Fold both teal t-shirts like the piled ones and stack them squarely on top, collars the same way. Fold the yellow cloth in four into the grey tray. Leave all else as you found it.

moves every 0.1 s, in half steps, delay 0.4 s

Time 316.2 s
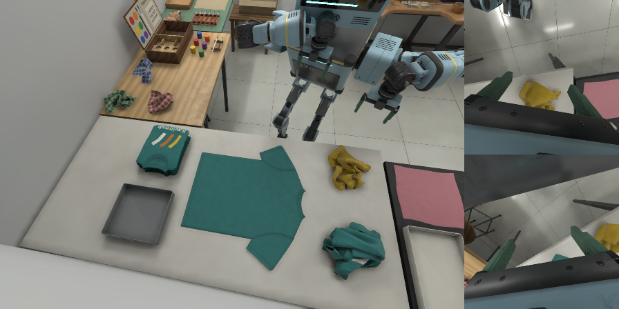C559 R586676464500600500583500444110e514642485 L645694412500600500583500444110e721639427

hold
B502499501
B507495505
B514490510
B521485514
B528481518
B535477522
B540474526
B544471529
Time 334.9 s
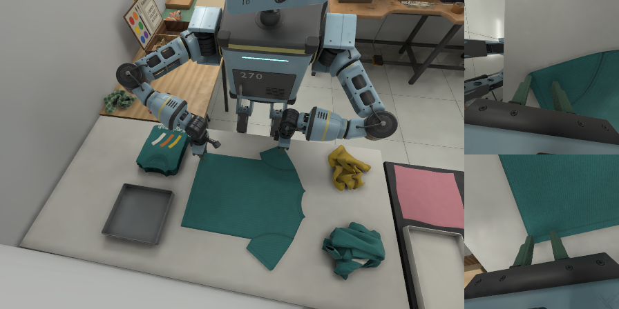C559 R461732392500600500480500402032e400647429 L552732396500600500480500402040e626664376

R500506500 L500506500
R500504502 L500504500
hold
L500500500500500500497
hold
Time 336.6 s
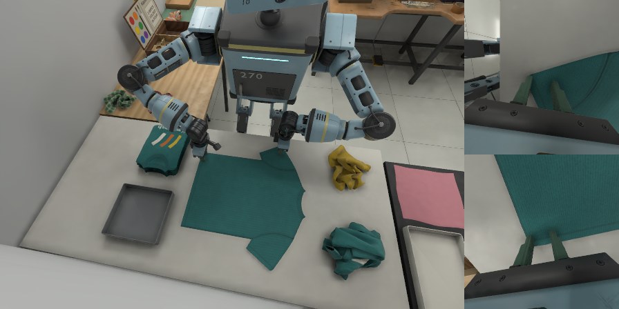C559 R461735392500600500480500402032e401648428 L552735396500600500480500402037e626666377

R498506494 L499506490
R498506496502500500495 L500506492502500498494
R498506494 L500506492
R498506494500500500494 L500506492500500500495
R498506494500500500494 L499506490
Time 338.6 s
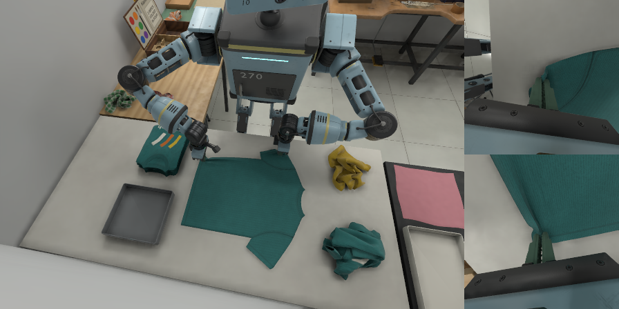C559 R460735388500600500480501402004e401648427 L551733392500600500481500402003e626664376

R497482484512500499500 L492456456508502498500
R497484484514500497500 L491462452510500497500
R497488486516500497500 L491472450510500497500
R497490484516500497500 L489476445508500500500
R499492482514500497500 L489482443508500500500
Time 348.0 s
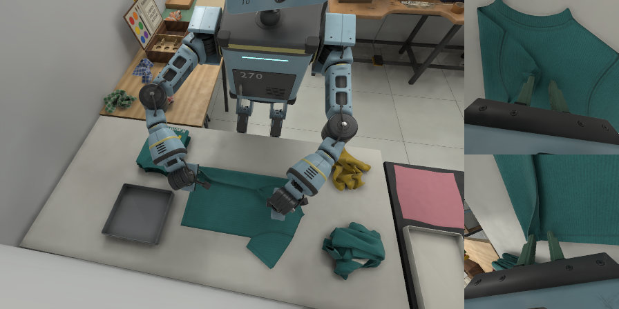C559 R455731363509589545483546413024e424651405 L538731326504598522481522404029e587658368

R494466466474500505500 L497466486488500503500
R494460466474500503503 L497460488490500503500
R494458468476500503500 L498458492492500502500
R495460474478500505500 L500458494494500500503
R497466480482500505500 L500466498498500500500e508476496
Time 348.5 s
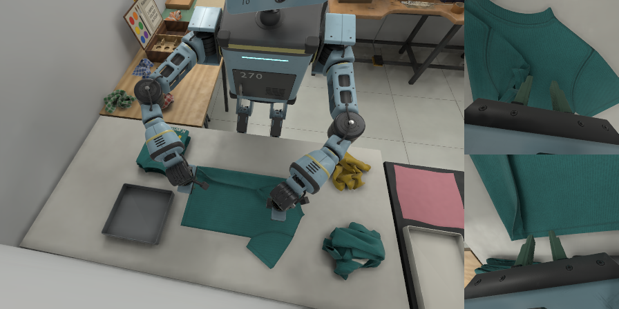C559 R453727353505597524481525405029e421646406 L536727320502600507480507402035e592655367

R497474486486500503500 L500476500
R498484492492500500500 L500486500
L500494498
L500498498
hold
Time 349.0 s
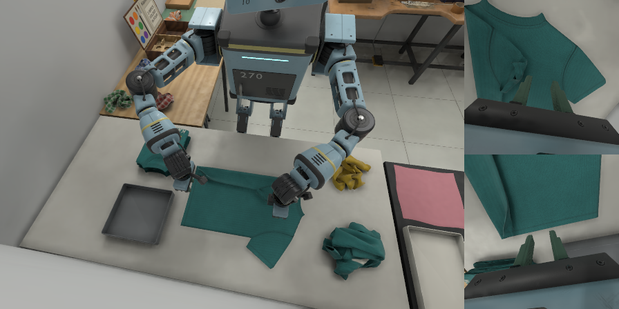C559 R452716345500600503480503402032e416639409 L536716318500600500480500402038e596649366

hold
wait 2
R500502502
hold
hold
R502500502500500500496 L500500502500500500494
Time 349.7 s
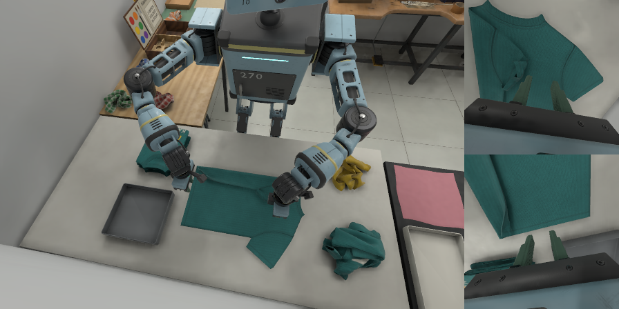C559 R451714344500600500480500402032e415638410 L536714318500600500480500402038e596648366

R503500514e494490506 L503500510
R506500530500500500489 L507502522500500500485
R509500546 L510502533
R511506559500500500493 L512506543500500500492
R512504561 L512506543
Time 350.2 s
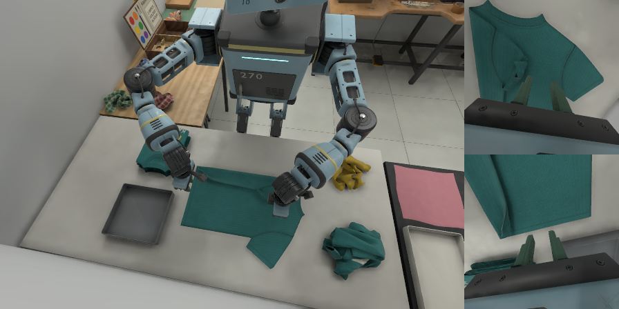C559 R452714345500600500481500402028e415638410 L536714318500600500480500402032e596648366

R511506557500500500497 L512510543502500500496
R511510553 L510512543
R511512553 L510514541
R511512551 L508514542
R511514549 L508518542
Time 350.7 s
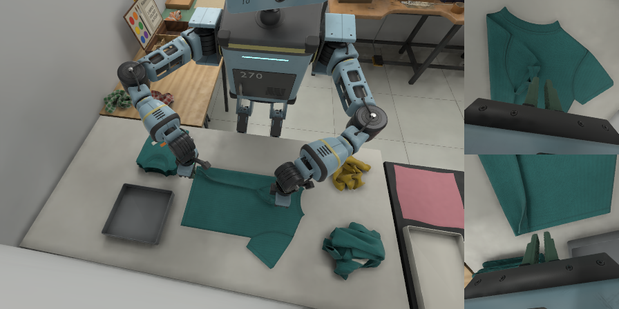C559 R454715359500600499481499402007e409637416 L539715328500600499480499402008e604648367

R509524548e489504515 L508530544e520508505
R508534544 L508542542
R506544528 L506548528
R500548508 L501550510
R495544486 L494544492
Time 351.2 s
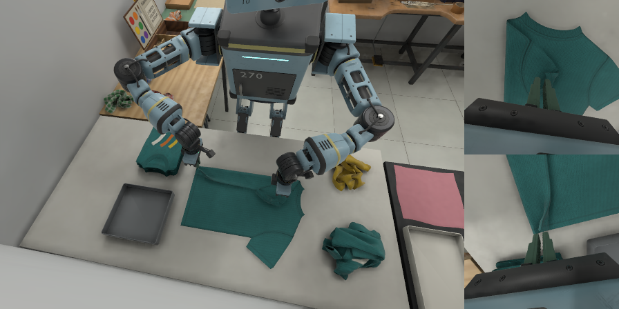C559 R457718373500600499481499402007e404638423 L542720339500600500480500402008e612650368

R494536470 L487530479
R492522462 L480516463
R492510458 L475504451
R489504455 L471500442
R491504452 L466500436498500500500
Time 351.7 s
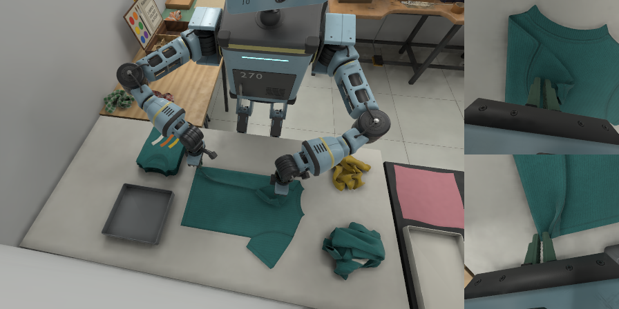C559 R458730376500600500480500402007e404642423 L542732343500600500480500402008e612656369

R489504451500500500497 L468500436
R491502448 L473498439
R491500450500500500508e525498475 L479498449498500500497
R491496452500500500511 L486496461498500500504
R491486454 L492488470
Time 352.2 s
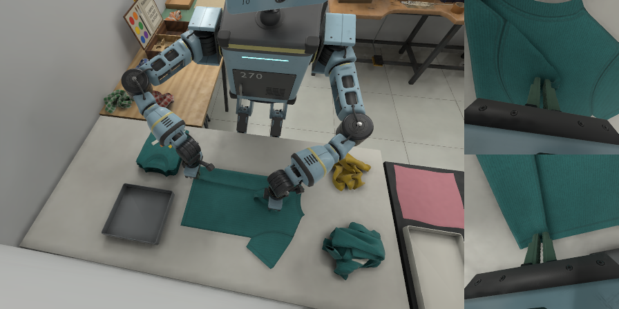C559 R455733364500600500481500402006e408645418 L534733328500600501480501402008e599658368

R492478456500500500508 L497476474498500500508
R490466457 L499464478
R492458456498500500507 L497458482500500500507e492472494
R492456462 L499458488e498470494
R494458468500500500504 L502458492500500500504
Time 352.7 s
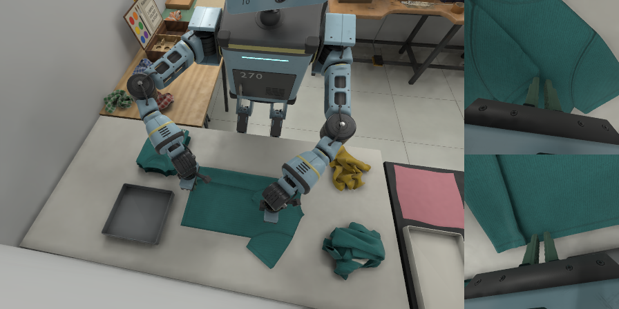C559 R453731351500600501481501402018e414645411 L530731318500600501480501402018e586658368

R497466474 L502466496
R497478482 L502478498
R497488490 L502490498
hold
hold
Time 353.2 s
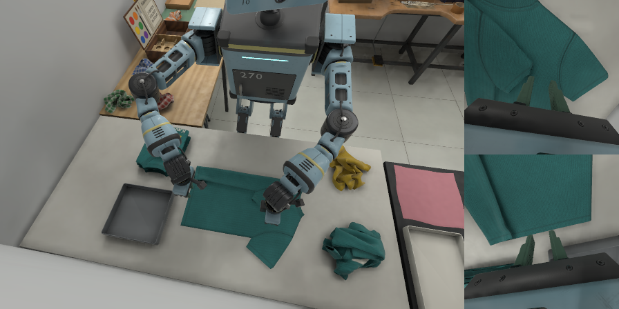C559 R451720340501600500481500402030e418642407 L530720314500600500480500402030e584652367

hold
R500498500 L498496500
hold
R500498500e492504498 L500496500e514506491
Re486512499 Le521514485
R500500502e484518499 Le523520483
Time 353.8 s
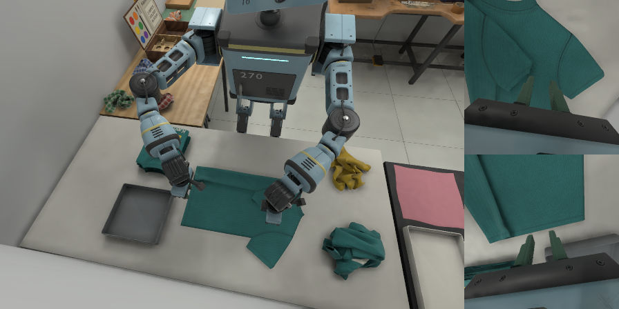C559 R450718339500600500481500402030e419641406 L530718313500600500480500402030e585650367

Re484514499 Le519514485
Re486520499 Le517520485
Re486524499 L500498500e517524485
Re486526499 Le515524487
R500498500e488526499 L500498500e511524487
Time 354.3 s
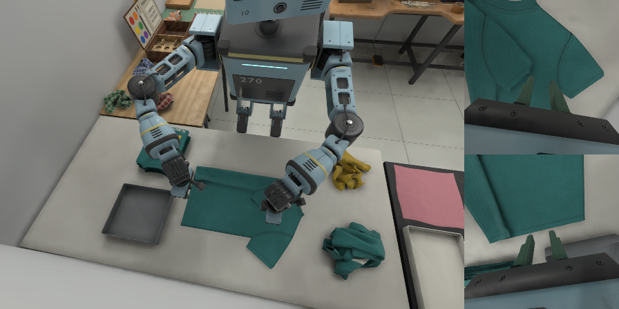C559 R450718339500600500481500402030e417643406 L530718313500600500480500402030e588653364

R502500500e492524498 Le509522489
Re492522498 L498500502e508522492
Re494520500 L500500500e506520494
R500500500e496518500 L500502500e504516496
Re496514500 Le502512496
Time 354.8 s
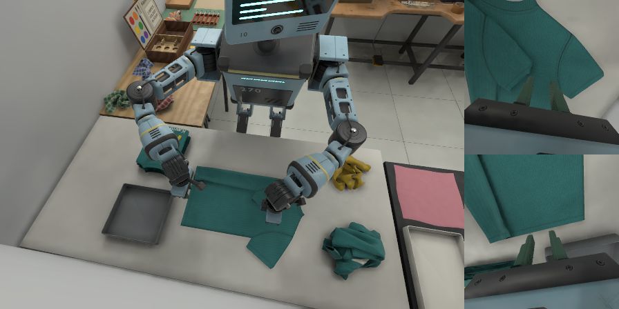C559 R450718339500600500481500402030e413649406 L530718313500600500480500402030e592659360

R500504502 L500504500
R500504500e498508500 L500504500e502508498
hold
hold
hold
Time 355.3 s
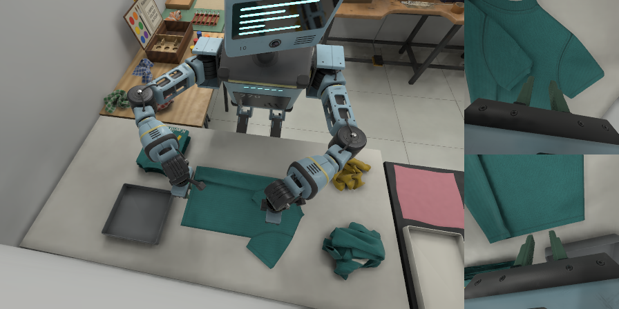C559 R450718339500600500481500402030e412654406 L530718314500600500480500402030e593664358

hold
hold
B502500500
B511500499
B527501499
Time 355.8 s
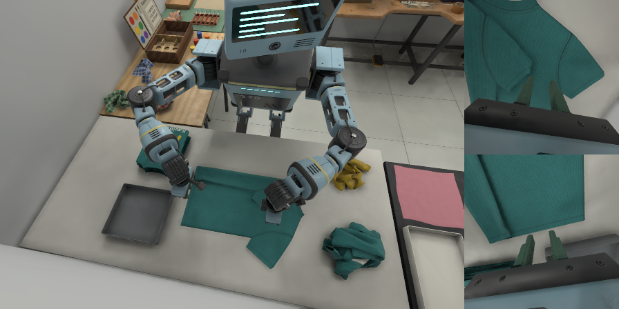C559 R450718339500600500481500402030e411655406 L530718313500600500480500402030e593665358

B542501499
B551501498
R500504496 B551500498
B543500498
B528500499
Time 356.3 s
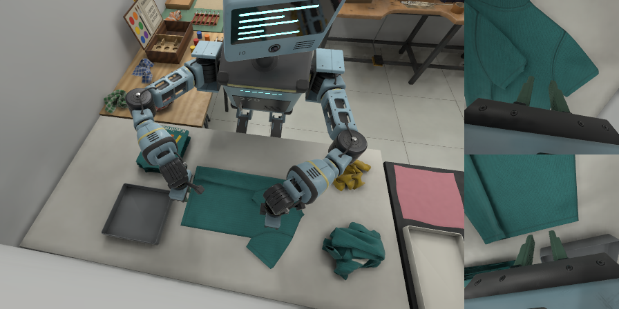C559 R449718332500600499480499402030e410655401 L528717307500600499480499402030e592665353

B511500500
hold
hold
L500498502
hold
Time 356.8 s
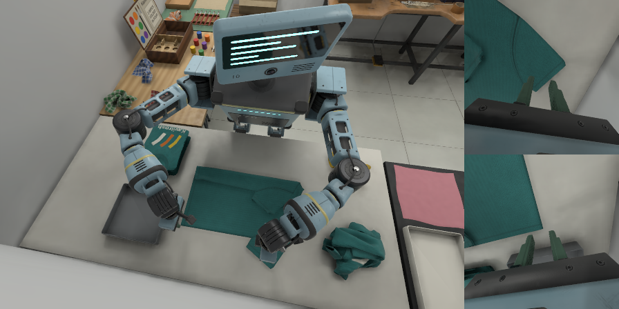C559 R444719310500600501480501402030e406655378 L523719284500600500479500402030e587665329

hold
hold
hold
R502508504500500500497 L507508484
R505520510500500500496 L514520467500500500497
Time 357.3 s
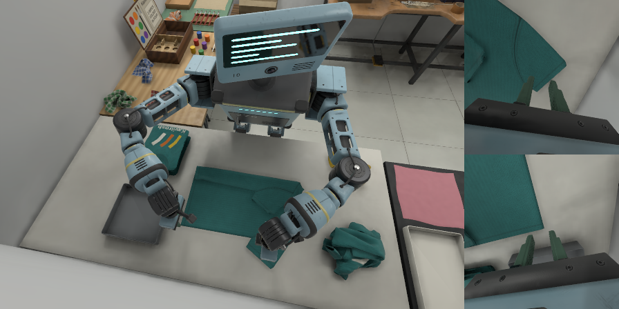C559 R444718311500600500480500402030e406655378 L523718285500600500479500402030e587665329

R505536512 L518534457
R505546512 L517544455498498500500
R502550508 L512548469
R500548504 L505548486
R500538502 L502538496
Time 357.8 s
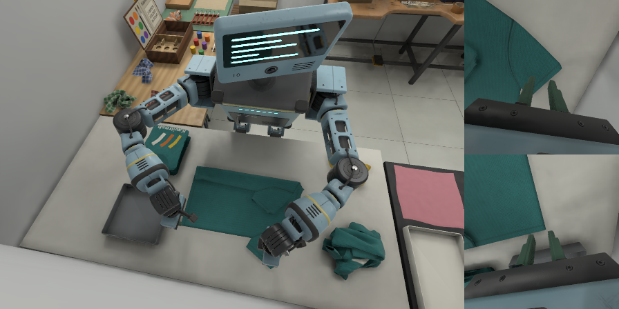C559 R445721312500600500480500402026e405656378 L525721281500600501479501402027e586666329

R500530500 L500530500
R500518500 L500518500
R500510500 L500510500
R500506500 L500506500
R500506500 L498506500
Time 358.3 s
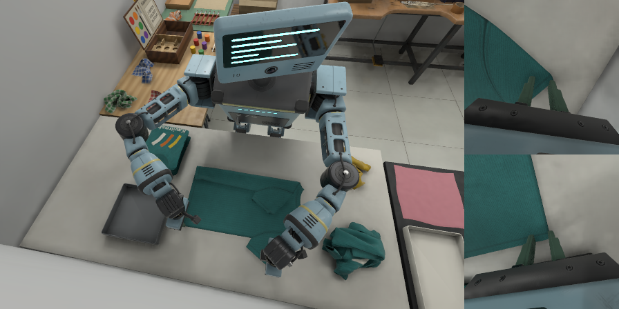C559 R445733314500600500480500402026e405662378 L527733275500600500480500402027e582672330

R500506500 L500506500
R500506500 L500506500
L500506500
hold
hold
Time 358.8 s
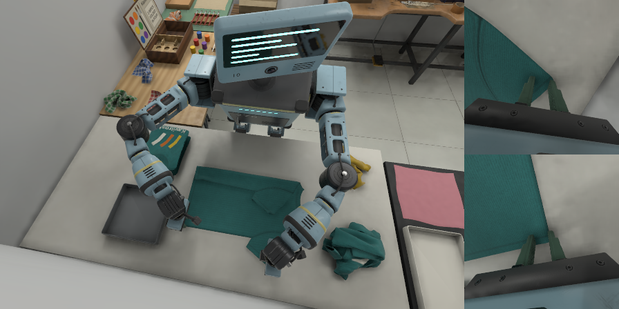C559 R445736314500600500480500402026e405664378 L527735275500600500480500402027e582674330

R500504502500500500493 L500506504500500500493
R500504506500500500490 L502506508500500500490
R500504508 L502506508500500500492
R500504506500500500493 L502506508502500500491
R500504506 L502506506
R500504506500500500495 L502506506500500500495
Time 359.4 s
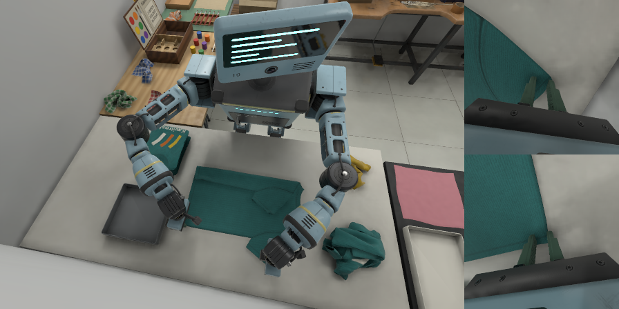C559 R446736314500600500480500402017e405664378 L527735276500600500480500402018e582674330

R500504506 L502506506
R500504504 L502506504
hold
hold
R500504500500500500490
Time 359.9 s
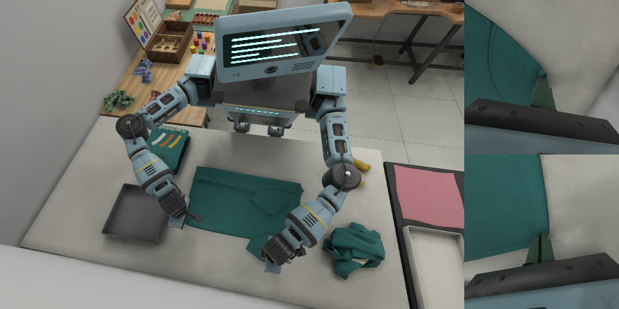C559 R446736316500600500480500402003e404664379 L528735278499600500480499402000e585674330

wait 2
R500500502 L500500504
R500494504 L500494504
R500486504 L502482506e508486498
R500480504 L502472506e510478497
R502480504 L502472506
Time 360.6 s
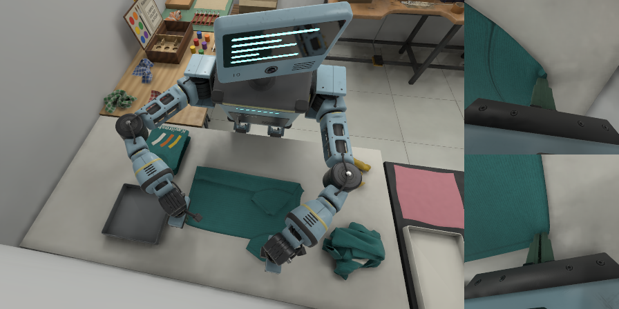C559 R446736316500600499480500402002e404664380 L528735278499600499480499402000e585674330

R502484504 L500478506
R500488504 L500482504
R500490502 L500488504
L500494502
hold
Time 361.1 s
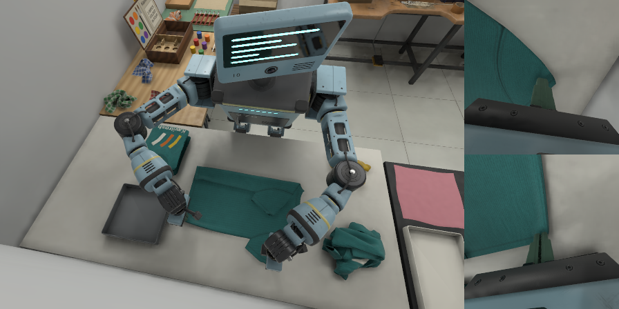C559 R446732317500600500480500402002e403662381 L528730279500600500480500402000e587671330

hold
hold
L498502498500500500516
L498504496500500500537
L496510494
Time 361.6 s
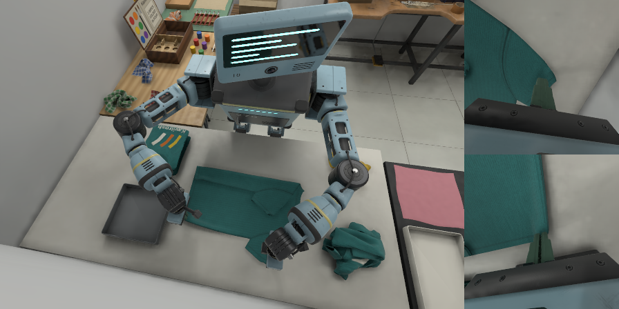C559 R446730318500600500480500402002e402661381 L528728280500600500480500402000e588669330

L496516494500500498523
L496520496
L498520496500500500500
L500520498
L500516500
L500512500
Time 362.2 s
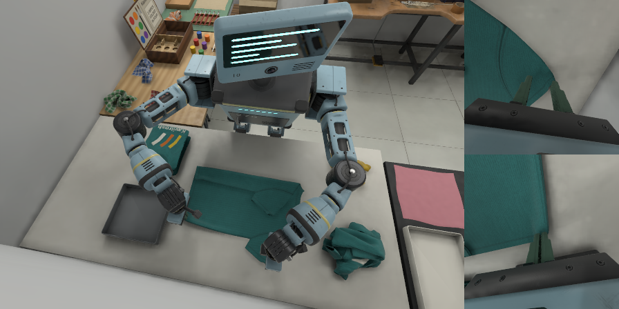C559 R446730318500600500480500402002e403661381 L527730279500600500480500402039e586670330

L500508500
L500508500
L500506500
L500506500
L500506502500500500493
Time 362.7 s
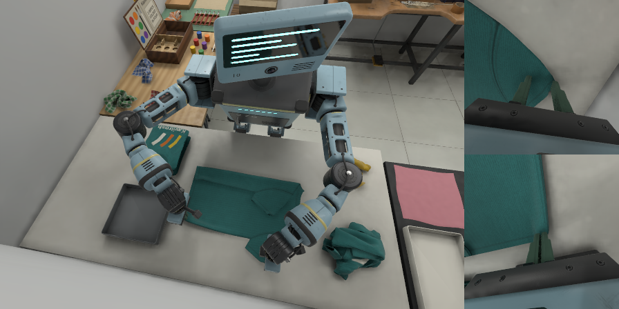C559 R446730318500600500480500402002e403661381 L527734279500600500480500402039e585673330

L500506506
L503508510500500500490
L503508510
L503506510500500500493
L502506508
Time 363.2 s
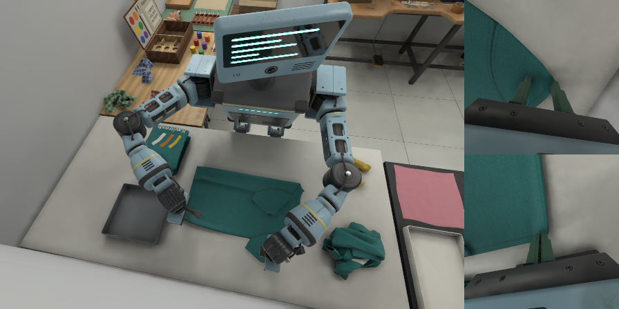C559 R446730318500600500480500402002e403661381 L527735279500600500480500402037e585673330

L502508506502500500494
L502508508
L502506508500500500495
R500500500 L502506508
L502508506
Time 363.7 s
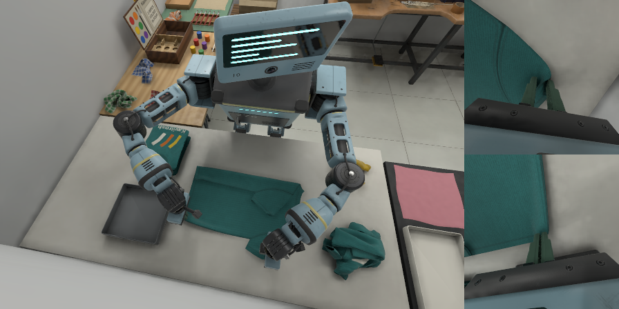C559 R446730318500600500480500402002e402661381 L528735281500600499480499402020e588674330

hold
L502506504
L502508502502500498495
hold
L502506500500500500500
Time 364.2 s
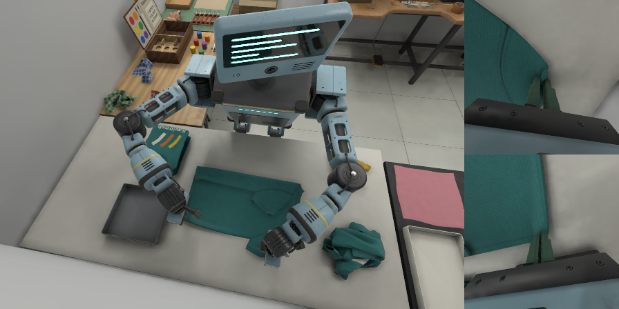C559 R446730318500600500480500402002e402661381 L528735282500600499480499402008e589674330

hold
hold
hold
hold
hold
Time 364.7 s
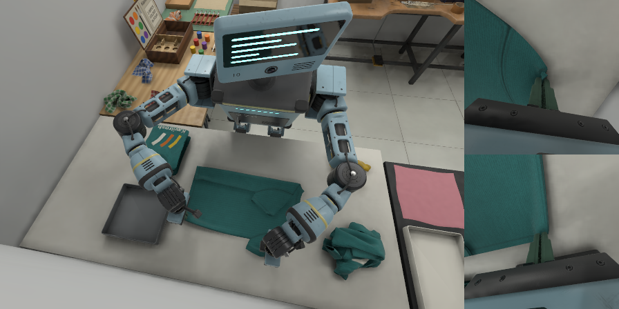C559 R446730318500600500480500402002e402661381 L528735283500600500480500402004e589674330

L502494504
R500498500 L504478508
R500494502 L505456514e516472497
R500492504 L505444522
R500488506 L506442528
R503484510496500502500 L506446534500500500500
R503478514490500503500e487478517 L508450540496500500500
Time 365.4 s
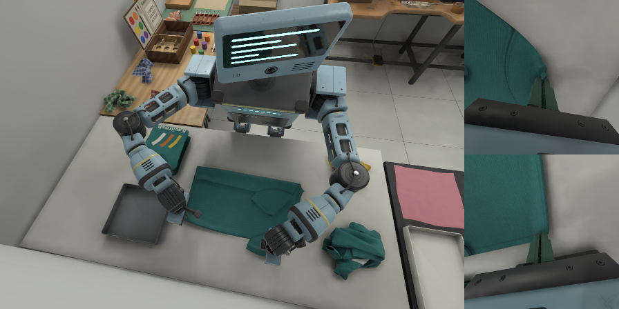C559 R446730318500600500480500402002e402661381 L528732284500600500480500402004e591673330

R503474520486500503500e481482523 L509456546494500500500
R505476522484500503500e478488527 L509462550494500502500
R505484526486500503500e480492527 L511472553494500502500e541486508
R505484526484500503500 L511476557492500502500
R505488526484500503500 L511482559492500500500
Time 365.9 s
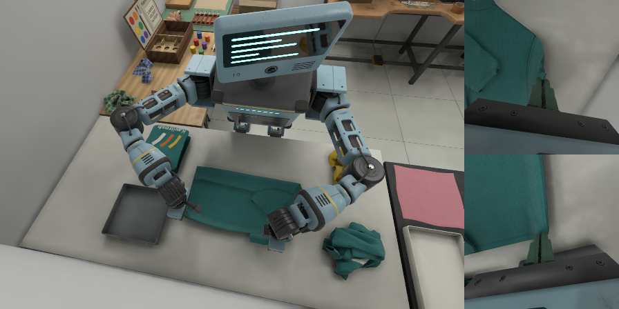C559 R447725320499600494480494402002e401658383 L530717292500600497480497402004e598665330

R504498530486500503500 L512494563494500500500
R506498528486500503500 L512496561494500502500
R506502528484500503500 L512504561494500500500
R506504528484500503500 L512510561494500500500
R506506528484500503500 L510514562494500500500e522498507
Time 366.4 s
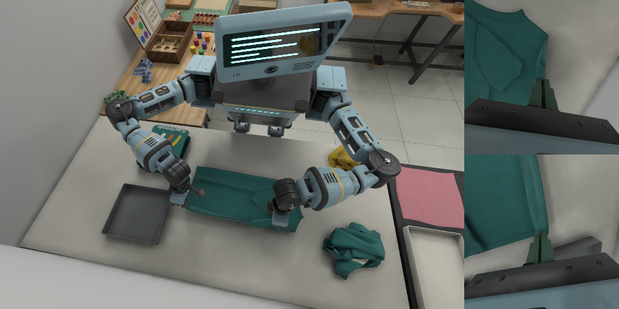C559 R448721328496598480481480404002e395656391 L533711308498599489480489403004e609662332

R506508528484500503500 L511518559492500502500
R503514526484500505500 L511526555492500502500
R503520524482500505500 L511536553492500500500
R503524520482500505500 L508542544492500500500
R503526518482500503500 L506546536492500502500
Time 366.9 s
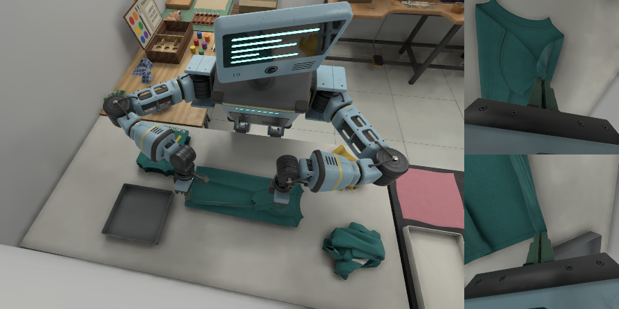C559 R450722335494594466482465408002e391657397 L537712324496598482481482404004e616662334

R503526514482500503500 L505546526492500502500
R502524508484500503500 L503544520492500500500
R500520504488500503500e500510500 L503536512494500500500
R500516504490500503500 L500526506
L500514502498500500500
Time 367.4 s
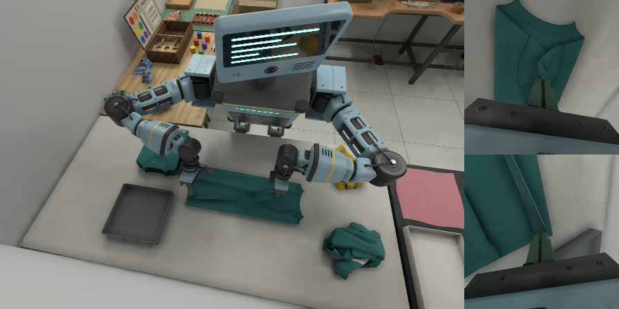C559 R451728341490587451483450415002e389662402 L539723336495596474481473405004e618667335

hold
hold
hold
hold
hold
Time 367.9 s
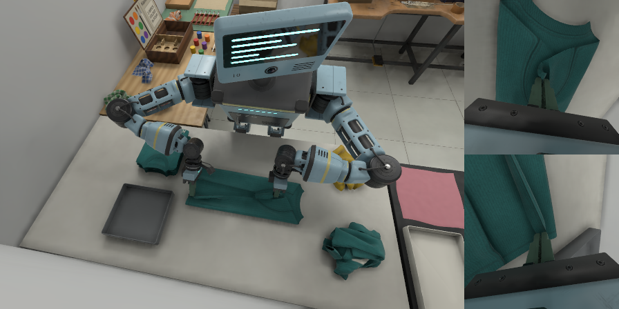C559 R451731342489582443484442420002e388666402 L539730338494595470481469407004e618673336

R498500498
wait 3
R500500500500500500510 L500500498500500500510
L500500498500500500509
L500500496
R500500500500500500505 L500500494500500500506
hold
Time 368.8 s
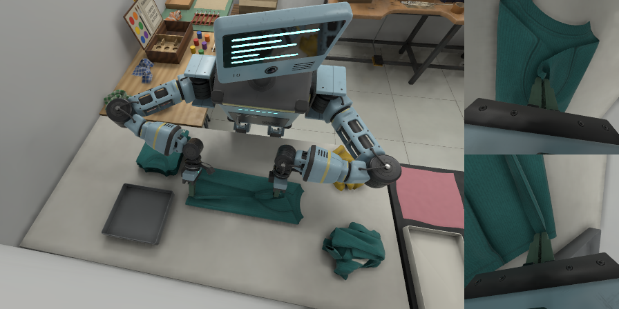C559 R451731342489582444484443420002e388666402 L539730338494595470481469407004e618673336

R500500500500500500503 L500498496500500500504
hold
L500500498
R500500502506500500500 L500502502504500500500
R500500504512500497500 L500502506508500500500
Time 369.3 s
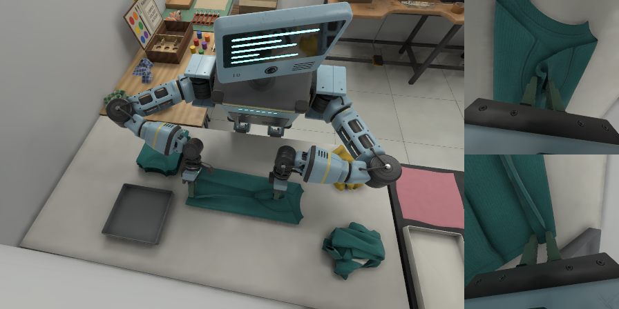C559 R451731342489582444484443420020e388666402 L539730337494595470481470407022e618673336

R502500506518500495500 L501504512514500497500
R502500508522502495500 L503504516518500497500
R503500512526500495500 L503504520520500497500e500494500
R503502514526500495500 L505504524520500497500
R505502516526500495500 L504502528520500497500
